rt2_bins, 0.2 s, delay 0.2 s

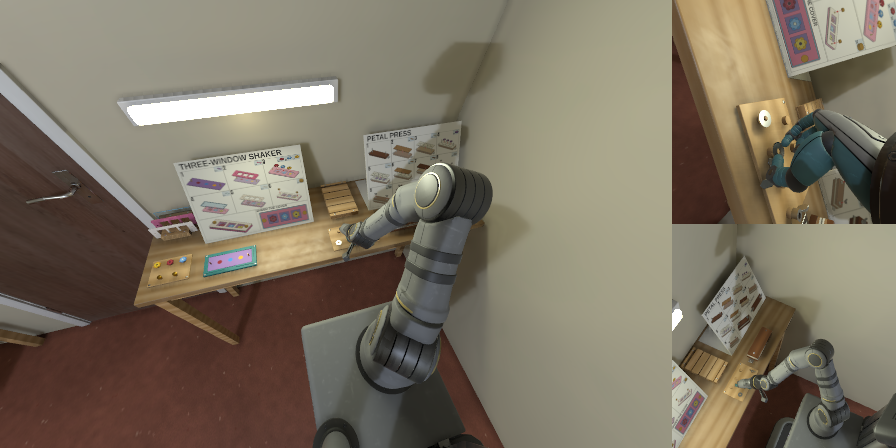R 458 -41 839, 10 -29 -95, 94 34 -1, 8, tips 15 24 91, 15 52 92, 5 36 56. Base. Camera 12 139 1542, 59 -16 -79, -26 -96 0

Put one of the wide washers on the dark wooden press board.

0 128 127 134 128 128 128 255 128 128 128 128 128 128 128 129 127 128 128 128
